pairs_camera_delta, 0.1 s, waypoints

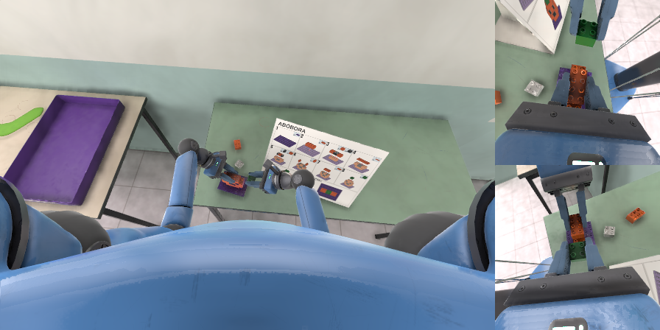R 15 58 802, -75 3 66, 31 -86 39, 31. L -63 49 845, 67 49 56, -30 87 -39, 31. Base. Camera 891, 0 -41 -91

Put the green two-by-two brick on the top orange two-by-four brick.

R: position x=-1 y=+0 z=+0 rotation rx=-0.2 ry=-0.1 rz=+0.1 grip=-31 | L: position x=+0 y=+4 z=+9 grip=-31 | base forward=+0 left=+0 turn_left=+0.0
